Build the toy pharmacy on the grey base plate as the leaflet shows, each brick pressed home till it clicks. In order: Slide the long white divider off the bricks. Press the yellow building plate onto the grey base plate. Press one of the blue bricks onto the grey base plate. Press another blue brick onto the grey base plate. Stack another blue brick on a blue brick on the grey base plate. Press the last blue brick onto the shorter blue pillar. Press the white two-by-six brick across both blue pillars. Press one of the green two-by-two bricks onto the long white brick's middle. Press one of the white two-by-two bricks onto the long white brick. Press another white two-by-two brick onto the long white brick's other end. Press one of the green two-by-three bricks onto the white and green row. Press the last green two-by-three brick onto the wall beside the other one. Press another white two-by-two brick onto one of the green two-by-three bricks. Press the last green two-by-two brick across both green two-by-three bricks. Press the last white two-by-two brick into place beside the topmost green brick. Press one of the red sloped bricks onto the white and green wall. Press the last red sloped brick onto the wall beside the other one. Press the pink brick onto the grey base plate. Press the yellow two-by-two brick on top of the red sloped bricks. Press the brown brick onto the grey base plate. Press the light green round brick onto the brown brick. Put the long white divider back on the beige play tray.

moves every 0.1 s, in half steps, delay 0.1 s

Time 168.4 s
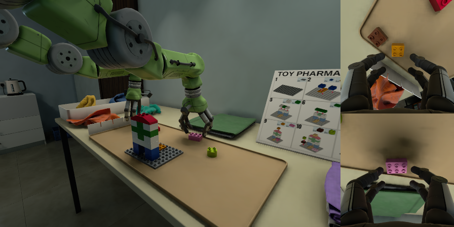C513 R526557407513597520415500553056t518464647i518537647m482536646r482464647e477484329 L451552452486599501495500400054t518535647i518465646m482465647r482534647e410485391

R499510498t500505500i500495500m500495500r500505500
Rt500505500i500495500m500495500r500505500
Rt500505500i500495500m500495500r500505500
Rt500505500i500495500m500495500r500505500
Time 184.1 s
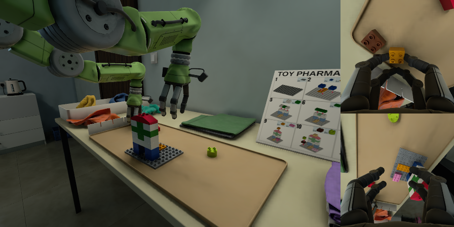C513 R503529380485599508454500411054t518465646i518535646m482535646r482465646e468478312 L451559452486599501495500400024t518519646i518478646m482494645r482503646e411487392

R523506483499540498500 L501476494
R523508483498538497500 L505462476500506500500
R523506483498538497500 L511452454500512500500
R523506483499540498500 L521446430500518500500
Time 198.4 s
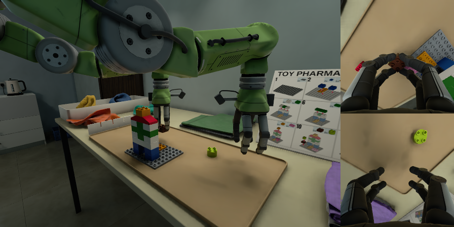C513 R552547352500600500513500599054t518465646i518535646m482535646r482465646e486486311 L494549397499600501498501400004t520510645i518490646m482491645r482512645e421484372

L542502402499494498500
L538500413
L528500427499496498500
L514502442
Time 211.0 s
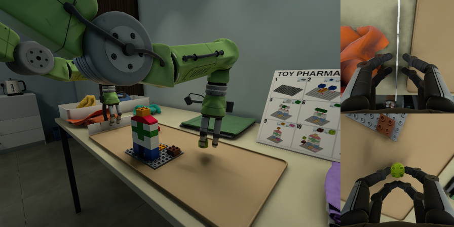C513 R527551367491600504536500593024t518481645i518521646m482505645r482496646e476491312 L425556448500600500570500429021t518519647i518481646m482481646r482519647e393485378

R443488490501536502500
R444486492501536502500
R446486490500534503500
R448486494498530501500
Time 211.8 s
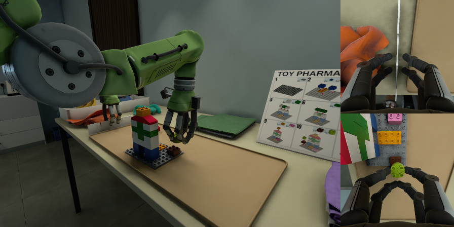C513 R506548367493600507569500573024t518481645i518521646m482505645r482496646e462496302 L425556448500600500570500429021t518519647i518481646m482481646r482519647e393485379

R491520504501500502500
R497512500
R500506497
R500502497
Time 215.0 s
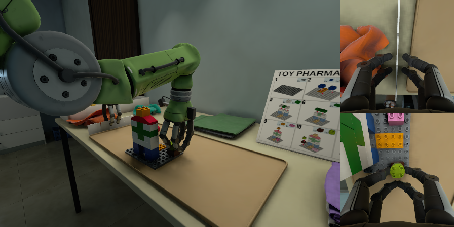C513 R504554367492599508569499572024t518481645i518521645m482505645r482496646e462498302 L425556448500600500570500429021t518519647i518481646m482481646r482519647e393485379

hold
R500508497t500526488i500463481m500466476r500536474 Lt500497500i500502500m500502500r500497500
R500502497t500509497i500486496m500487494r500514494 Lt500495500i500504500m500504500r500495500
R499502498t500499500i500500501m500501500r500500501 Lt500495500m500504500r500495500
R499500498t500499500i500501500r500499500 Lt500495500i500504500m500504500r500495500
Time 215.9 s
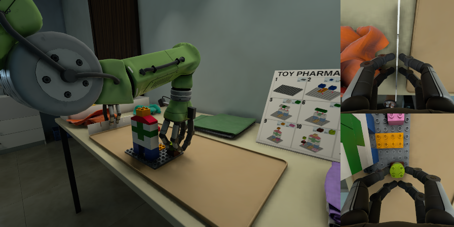C513 R504554367492599507569500572031t518477646i518524646m482508646r482493646e462498302 L425556448500600500570500429004t518509647i518488646m482488646r482510647e393485379

R513468491t500484501i500517500m500525501r500474500 Li500504500m500505500r500495500
R527458480499500498500t500489501i500511501 Lt501500500i500499500m500505500
R543456461496500498500t500497500i500503500m500512500r500487500 Lt500495497i500507497m500506497r500493496
R554458445494500495500t500502500i500497500 Lt500490495i500514494m500513493r500485492
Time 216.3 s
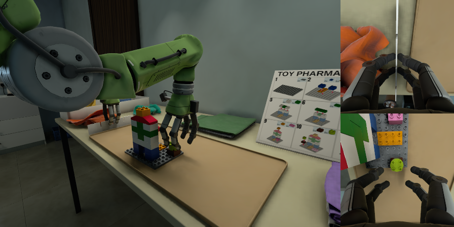C513 R508547364493600507569500572062t518462647i518539647m482532647r482468647e463496302 L425556449500600500570500429001t519507647i518490647m482491647r482506648e393485379

R555462440492500493500t500503500i500496500 L499494498t500486492i500520490m500519489r500480488
R550466440491500492500 L499486498t500487494m500518491
R540474450492500493500e506480495 L500480497i500518491r500481490e500498500
R532484462494500495500e503488498 L503476498e501494502
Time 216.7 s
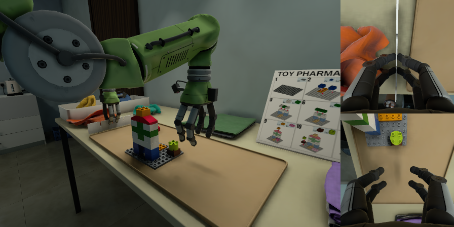C513 R520540352498600502569500572055t518465647i518536647m482535646r482465647e465492300 L425555448500600500570500429000t518505646i518492646m482492646r482505646e393485378

R519498476 L506474495
R511508484498500497500 L510474493
L522480486500498500500
R500502497 L533490481
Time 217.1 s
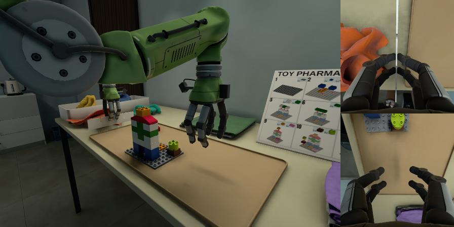C513 R523539348500600500569500572055t518465647i518535647m482535646r482465647e465492300 L427549448500600500570500429000t518505646i518491646m482492646r482505646e394483378

L541496475
L544498472
L546500471499498498500
L547500473
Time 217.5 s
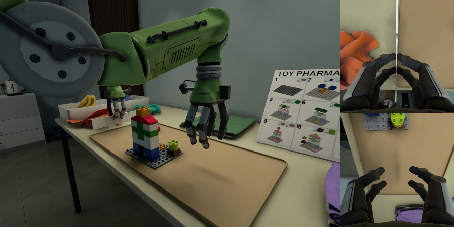C513 R523540348500600500569500572055t518465647i518535647m482535646r482465647e465492300 L436549443500600500571500429000t518505646i518491646m482492646r482505646e395482377

L541502478500498500500
L531506482500498500500
L521512485
L514514489
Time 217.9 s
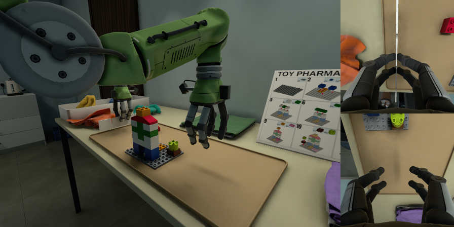C513 R524540348500600500569500572055t518465647i518535647m482535646r482465647e465492300 L444550438500600500572500430000t518505646i518491646m482492646r482505646e397482377

L508516494
L503516498
L500512497
L500508497
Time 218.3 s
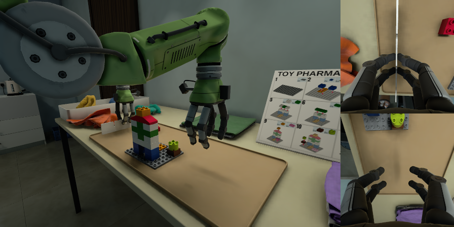C513 R523540348500600500569500572055t518465647i518535647m482535646r482465647e465492300 L446553437500600500572500431000t518505646i518491646m482492646r482505646e398483377

L499506498
hold
hold
L499500498
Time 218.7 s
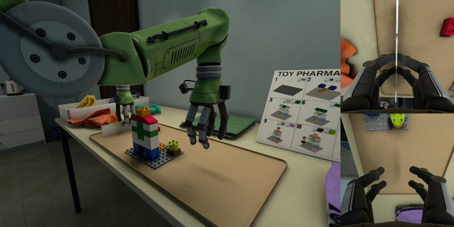C513 R523540348500600500569500572055t518465647i518535647m482535646r482465647e465492300 L446555437500600500572500431000t518505646i518491646m482492646r482505646e398483377

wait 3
Lt500494497i500510496m500509496r500491496
L497498500t500501500i500501500m500501500r500499500
Li500499500m500499500r500501500
Lt500501500i500498500m500499500r500501500
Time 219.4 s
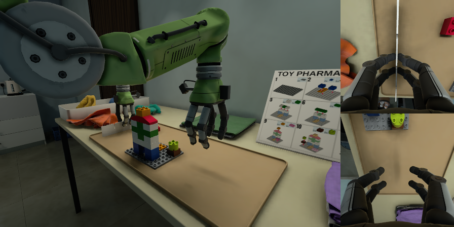C513 R523540348500600500569500572055t518465647i518535647m482535646r482465647e465492300 L446555437500600500572500431000t518507647i518490646m482490646r482506647e398483377

Lt500501499i500498499m500498499r500502499
Lt500502499i500498499m500498499r500502499
Lt500508500i500494500m500493500r500508500
Lm500494501
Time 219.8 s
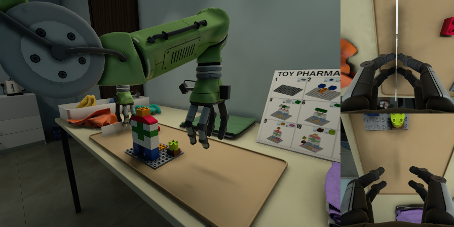C513 R523540348500600500569500572055t518465647i518535647m482535646r482465647e465492300 L446555437500600500572500430007t518510646i518487646m482487646r482510646e398483377

Li500497501m500497501
hold
Lt500501500m500501500
Li500501500
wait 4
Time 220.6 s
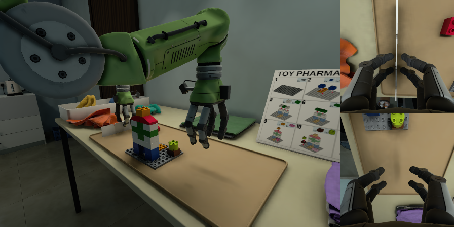C513 R523540348500600500569500572055t518465647i518535647m482535646r482465647e465492300 L446555437500600500572500430015t518515646i518485646m482484647r482515647e398483377

Lt500506500i500494500m500494500r500506500
L497496500t500512500i500488500m500489500r500512500
L497492500t500516500i500484500m500484500r500516500
L499486498t500513500i500486500m500486500r500515500
L499476498t500508500i500491500
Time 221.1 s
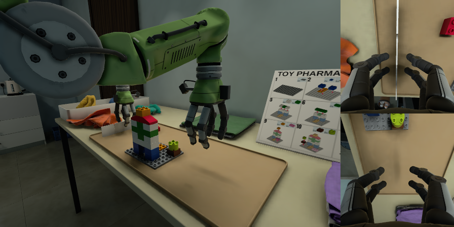C513 R523540348500600500569500572055t518465647i518535647m482535646r482465647e465492300 L445553437500600500572500431046t518532646i518470647m482470647r482530647e398483377

L499466498m500495500
L500452500
L499442498
L499438498
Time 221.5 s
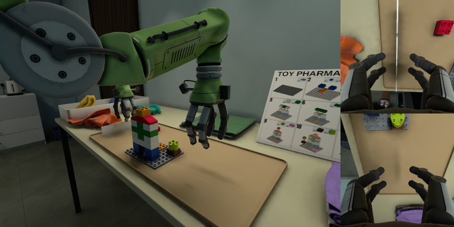C513 R523540348500600500569500572055t518465647i518535647m482535646r482465647e465492300 L446544437500600500572500431053t518535646i518466647m482465647r482535647e397479377

L499442498
L499452498e502492503
Re501496502 L500462500e504504505
L499474498
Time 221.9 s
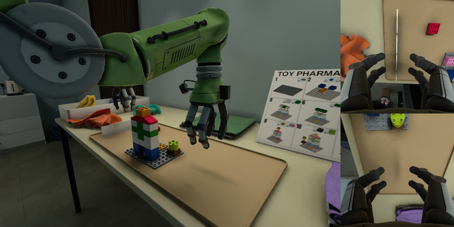C513 R523540348500600500569500572055t518465647i518535647m482535646r482465647e465493300 L445534437500600500572500430053t518535646i518466647m482465647r482535647e397478377

L500484500
L499494498
hold
hold
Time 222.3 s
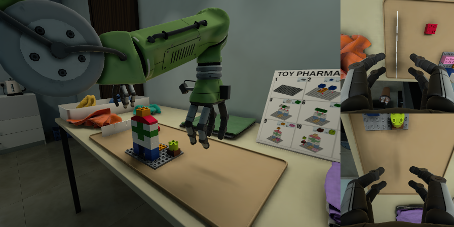C513 R523540348500600500569500572055t518465647i518535647m482535646r482465647e465492300 L446532437500600500572500430053t518535646i518466647m482465647r482535647e398477377

hold
hold
hold
hold
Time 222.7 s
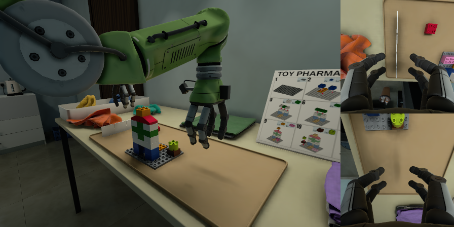C513 R523540348500600500569500572055t518465647i518535647m482535646r482465647e465492300 L446532437500600500572500430053t518535646i518466647m482465647r482535647e398477377

hold
hold
hold
hold
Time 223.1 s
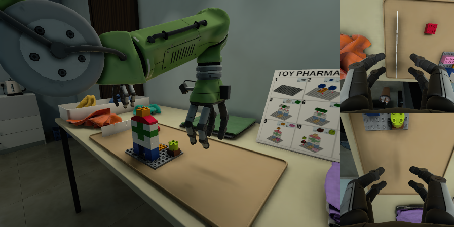C513 R523540348500600500569500572055t518465647i518535647m482535646r482465647e465492300 L446532437500600500572500430053t518535646i518466647m482465647r482535647e398477377

done
